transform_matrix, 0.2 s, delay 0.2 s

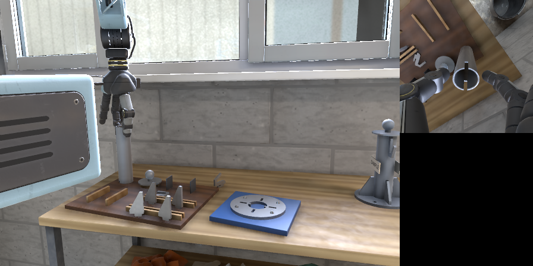R 664 444 187, -1 0 -100, 39 92 0, 58, tips 0 -42 176, 30 123 158, 0 39 178, -30 122 159. Camera 28 -321 340, 79 58 -18, 59 -81 -2
matrix: -0.921 0.390 -0.006 0.664 0.390 0.921 0.000 0.444 0.005 -0.003 -1.000 0.187; gripper: 0.058; thumb: 0.000 -0.042 0.176; index: 0.030 0.123 0.158; middle: 0.000 0.039 0.178; ring: -0.030 0.122 0.159

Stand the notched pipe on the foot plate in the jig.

matrix: -0.921 0.390 -0.004 0.664 0.390 0.921 0.001 0.444 0.004 -0.001 -1.000 0.167; gripper: 0.044; thumb: 0.000 -0.035 0.176; index: 0.030 0.125 0.157; middle: 0.000 0.031 0.178; ring: -0.030 0.125 0.157
